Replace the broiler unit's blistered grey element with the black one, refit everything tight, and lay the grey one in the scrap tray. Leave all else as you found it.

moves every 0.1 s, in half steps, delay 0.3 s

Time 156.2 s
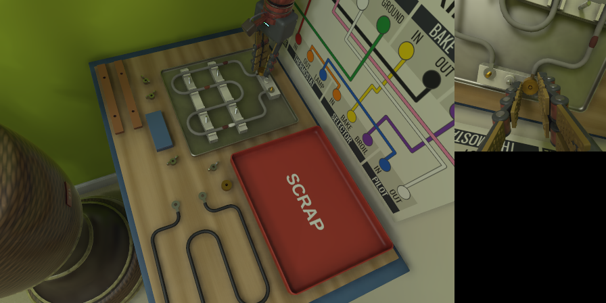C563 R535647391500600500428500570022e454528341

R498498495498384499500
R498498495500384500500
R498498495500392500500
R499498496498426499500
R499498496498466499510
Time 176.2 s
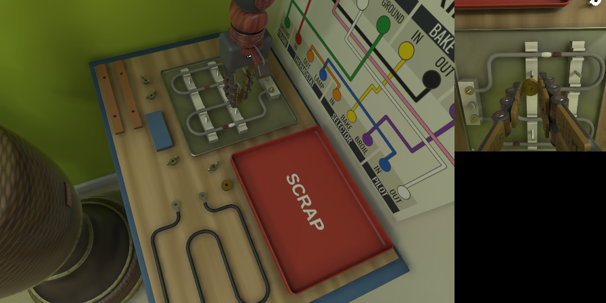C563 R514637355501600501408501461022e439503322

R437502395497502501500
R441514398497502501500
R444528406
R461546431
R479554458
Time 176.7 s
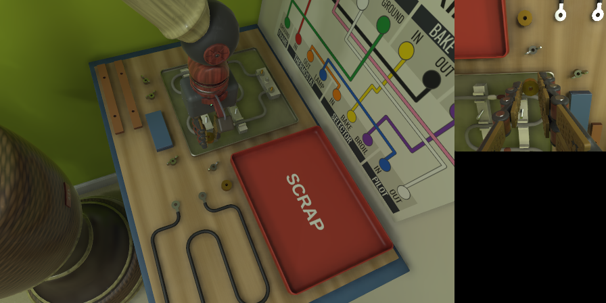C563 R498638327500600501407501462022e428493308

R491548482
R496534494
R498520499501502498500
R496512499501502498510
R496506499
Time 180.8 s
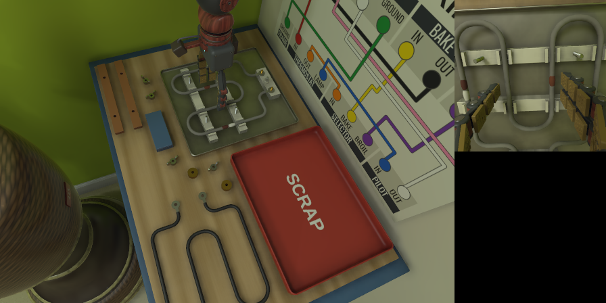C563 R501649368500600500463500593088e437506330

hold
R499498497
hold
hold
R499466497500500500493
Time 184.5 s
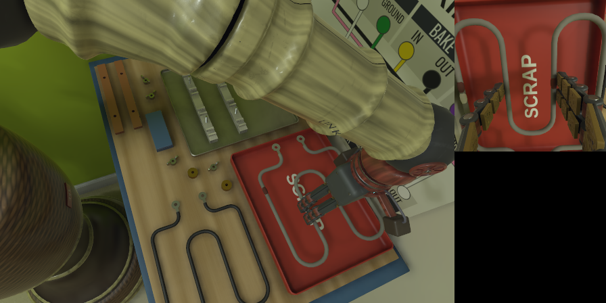C563 R559637291499600500407500464075e464520291

R491552501
R496552501
R497546501
R497536501
R497522501
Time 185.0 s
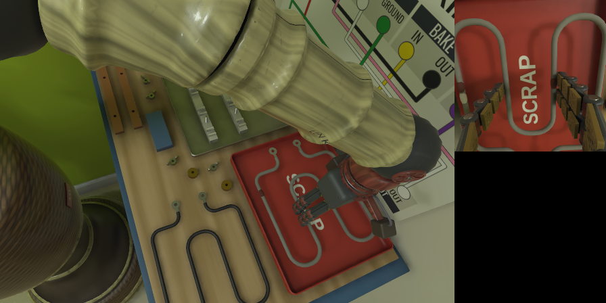C563 R558644291500600500407500464075e465523291

R497510501500500500513
R496502501
R496502501
hold
hold
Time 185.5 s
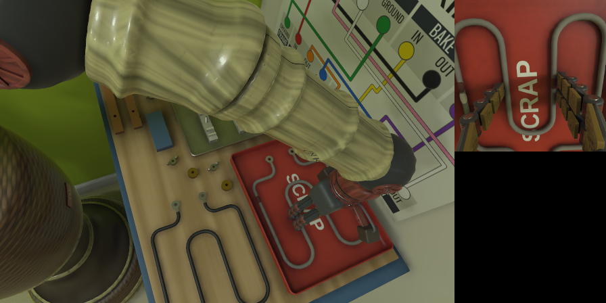C563 R558654291500600500407500464075e468528291

hold
hold
hold
R497464501
R492434499
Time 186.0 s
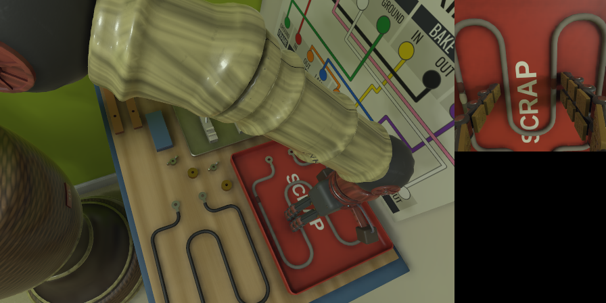C563 R558655291500600500407500464088e468529291

R470432487
R442456473
R414478457500502500500
R396492446
R385498440
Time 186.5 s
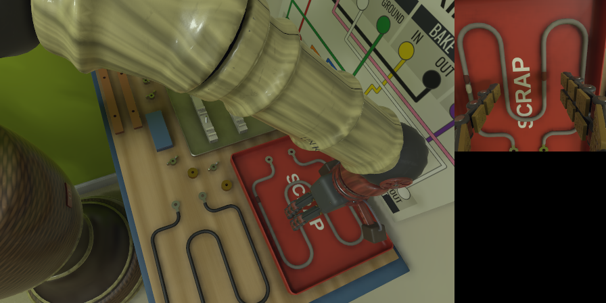C563 R554644289500600500407500464088e464522290

R385496442
R385496442
R387498443499502502500
R392498445
R405500451
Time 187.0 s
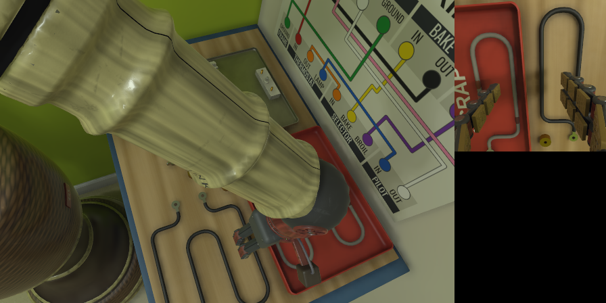C563 R526643274501600501406501465088e448505283

R435510468
R467518484
R487516495
hold
hold
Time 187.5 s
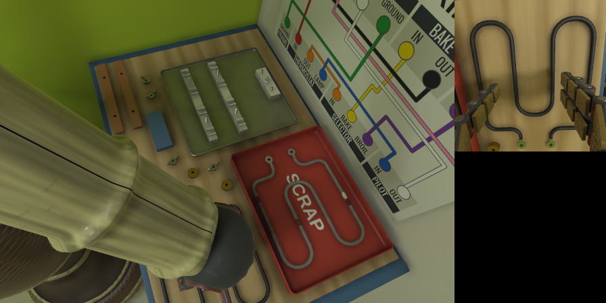C563 R502645262501600501406501466088e434497277

hold
hold
hold
hold
hold
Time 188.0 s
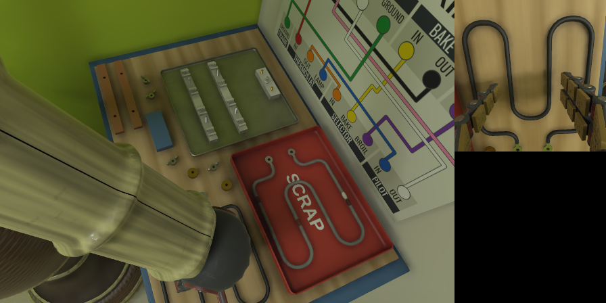C563 R502646261500600500406500466088e434497277

R500514500
R500530500
R497538501
R497534501500500500481
R497522501
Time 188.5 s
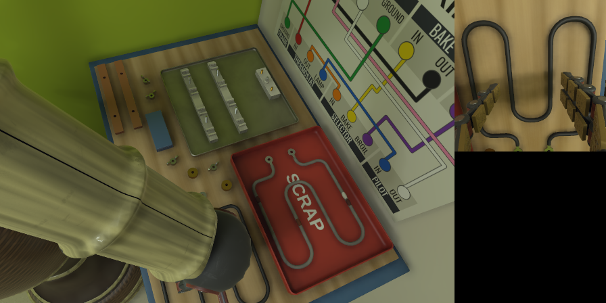C563 R502649261500600500406500466088e435498276

R496510501
R497500501
hold
hold
hold
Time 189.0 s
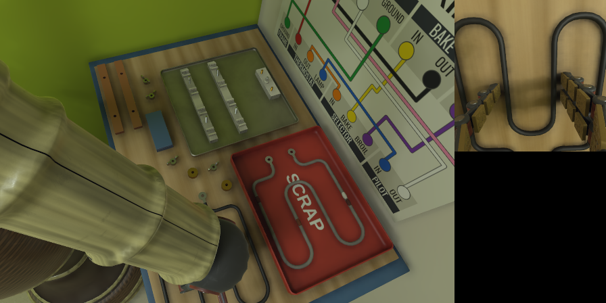C563 R502656261500600500406500466086e440503275

hold
hold
R497470501500502500492
R498438506500504500500
R499424527499516497500
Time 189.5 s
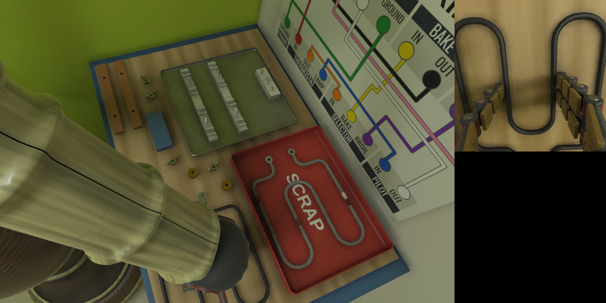C563 R502655261500600500406500466075e440503275

R495438557500532500500
R497462592500544500500
R500482619502548501504
R498494631502550501500
R498496631503550499500
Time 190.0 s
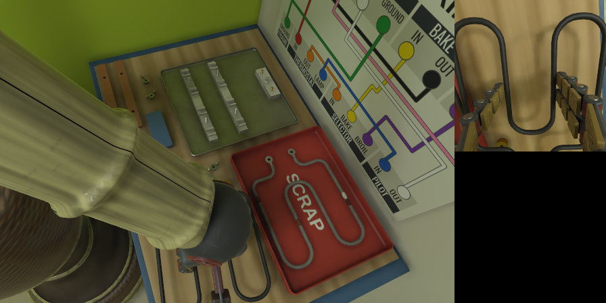C563 R502642269500600499401500483075e432495280

R496496630503550499500
R496494630504550499500
R498494631504550499500
R498496631502550501500
R496498630502548501500
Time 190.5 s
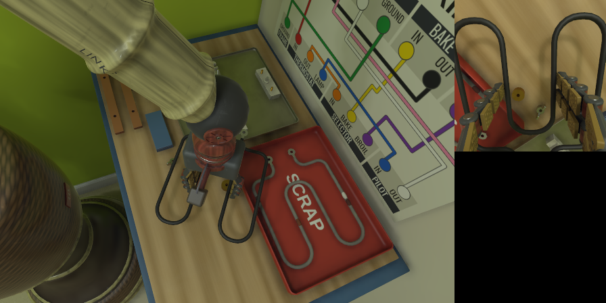C563 R502642304500600499405501531075e431494296

R498496631504548499500
R496496630504550499500
R499494629503550499500
R500496621503548499500
R500496608504544499500
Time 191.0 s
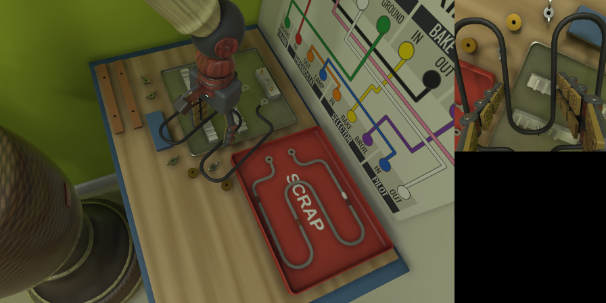C563 R502642339500600499429501571075e432496312

R499502576504532499500
R499506544503520499500
R500506519
hold
hold
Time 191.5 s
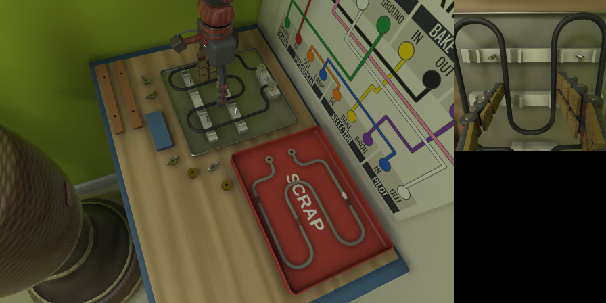C563 R501643367500600499461501592075e434502327

hold
hold
hold
hold
R501496496
hold
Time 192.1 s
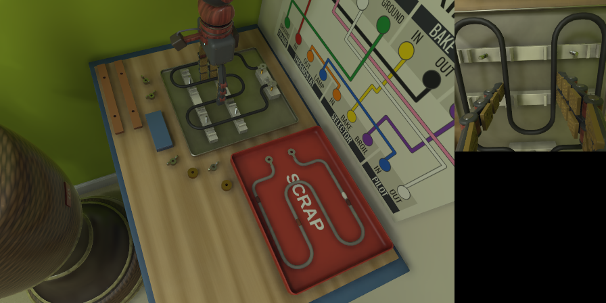C563 R501644369500600500463500593075e434503328

R499494496
hold
hold
R499498497
R499502497
R499508497
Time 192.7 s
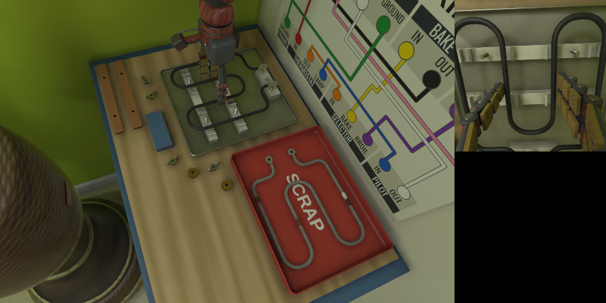C563 R502644368500600500463500593075e435503328

R499512497
R499512497
R498510499501502498500
R498510499
R499508497
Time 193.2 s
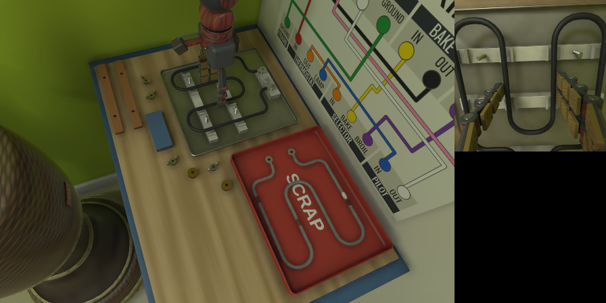C563 R502647368500600500463500593075e436504329

R499506497
R499504497
hold
R499498496500500500500
hold
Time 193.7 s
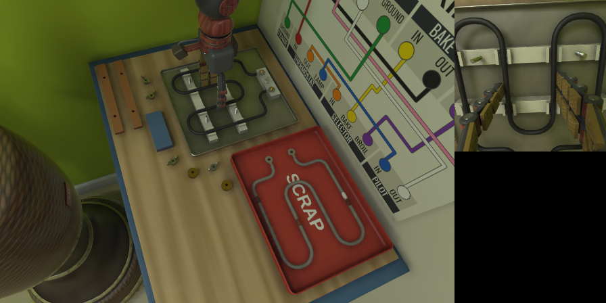C563 R502650369500600500463500593075e437506330

hold
R499500497500500500513
hold
hold
hold
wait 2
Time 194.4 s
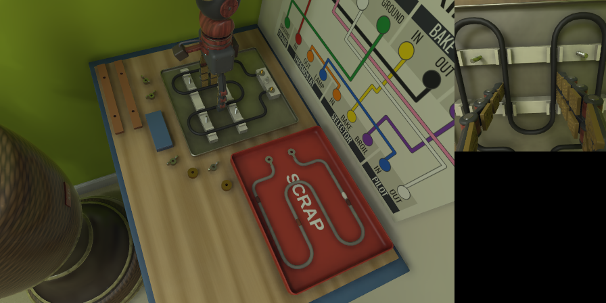C563 R502650368500600500463500593075e437507330

hold
hold
R497490497
R499466497
R498442495500496500460
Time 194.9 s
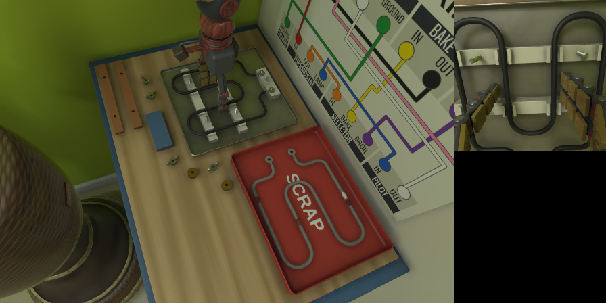C563 R502651368500600500463500593088e437507330

R493438472500474500460
R488454445500448500460
R482476413500430500500
R477490392500420500500
R474498382498416499460
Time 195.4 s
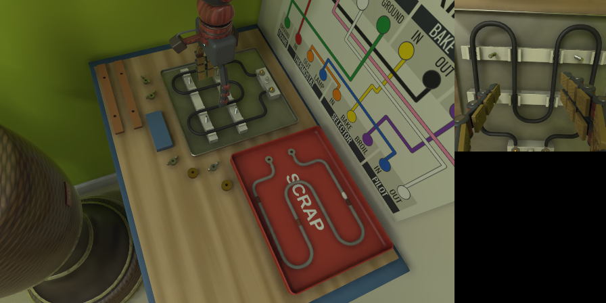C563 R501641365500600500451500587088e433501327

R474498381498416499461
R474498381497414501500
R474502382497416501500
R477516396498420499500
R481530415498426499500
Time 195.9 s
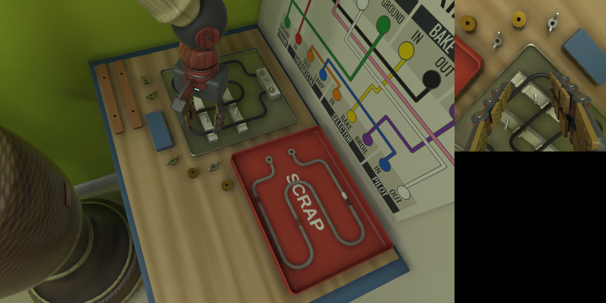C563 R495639336500600501404500530053e427493312

R488536449496446499500
R497532480496468499500
R499520497498484499500
hold
hold
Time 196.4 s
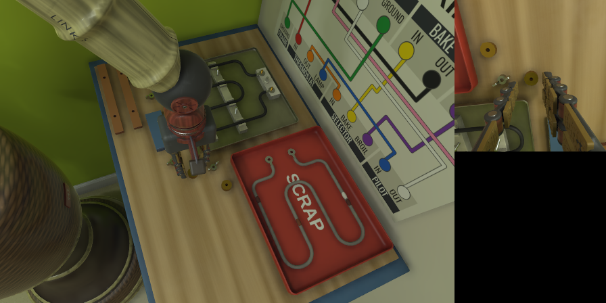C563 R490645314500600501405500468036e426492302

hold
hold
hold
R499510497
R495520496
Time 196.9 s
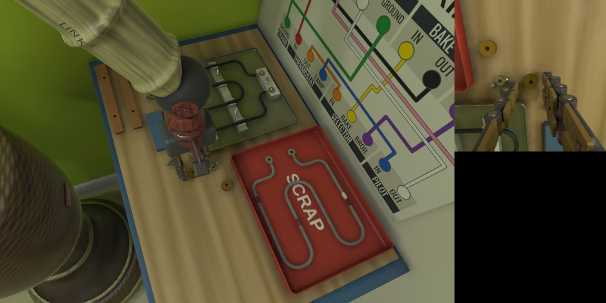C563 R490647314500600500407500463036e428494302

R494524498
R498520499500500500479
R498514499
R498506499
hold
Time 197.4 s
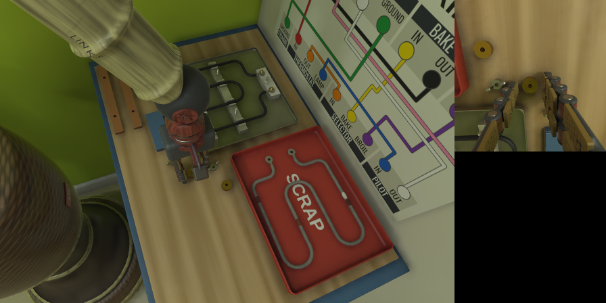C563 R490652314500600500407500464036e430496302

hold
R499498497
R499498497
hold
hold
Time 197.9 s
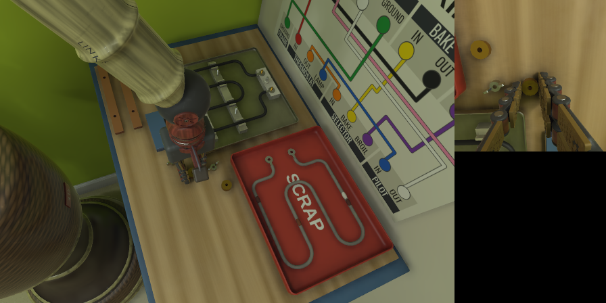C563 R490653314500600500407500463023e432497303

R499474497
R499450502500498500490
R507434515500492500500
R517434536500486500500
R537446568500482500500
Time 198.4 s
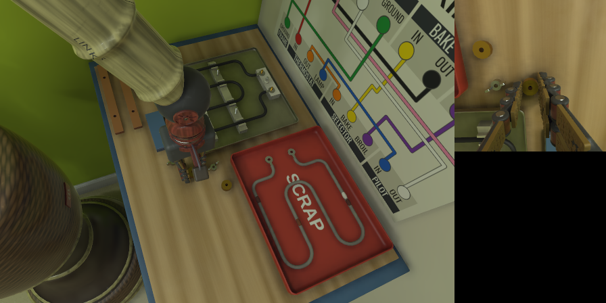C563 R490650314500600500407500463022e431496303

R553464597499480502500
R561482611499480502500
R562492613503478499500
R560496612503478499500
R559496610503480499500
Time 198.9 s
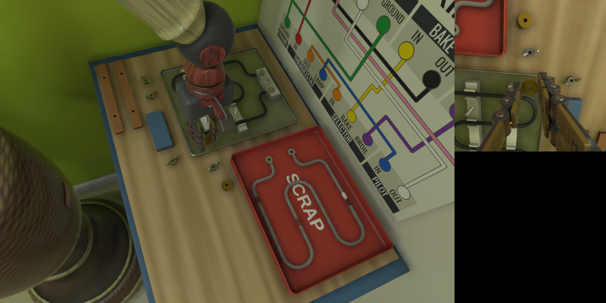C563 R499637331499600499413499450022e428493308

R559496610503480499500
R561496609503478497500
R561496609503478497500
R559496608503480499500
R557498603503480499500
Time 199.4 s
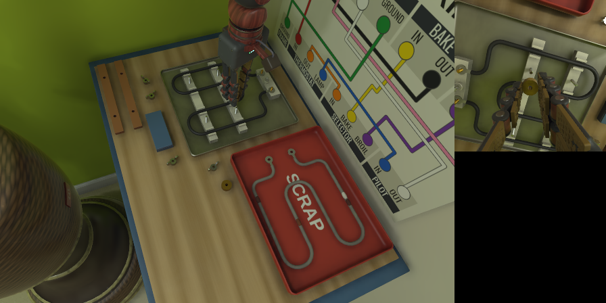C563 R516637362499600499425498434022e439503323

R551502590503482499500
R532512558503486499500
R514520526503492497500
R502514505
R499502497501498498500
